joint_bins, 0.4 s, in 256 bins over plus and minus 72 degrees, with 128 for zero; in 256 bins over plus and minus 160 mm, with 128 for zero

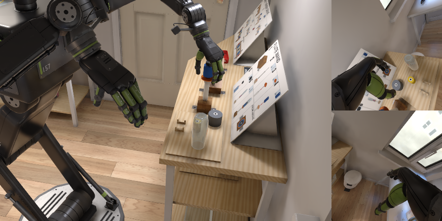R joints 104 53 -71 115 -102 97 -121, 461 -204 1203, 0 0 -100, 100 0 0, 96, tips 15 -12 123, 21 106 124, 4 106 125, -13 107 122, -28 104 102. L joints 120 68 -124 106 90 -46 15, 506 309 1039, 0 1 -100, -92 40 1, 66, tips 15 -6 124, 23 -87 125, 7 -87 125, -10 -40 66, -21 -39 59. Torso joints 460. Base. Camera 786 -693 1623, -32 74 -59, 91 42 3

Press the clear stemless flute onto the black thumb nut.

128 128 128 128 128 128 128 255 128 128 128 128 128 128 128 128 128 128 128 128 128 128 128 111 100 139 134 84 107 216 175 128 128 128 128 128 128 128 128 128 128 128 128 128 128 128 129 128 128 128
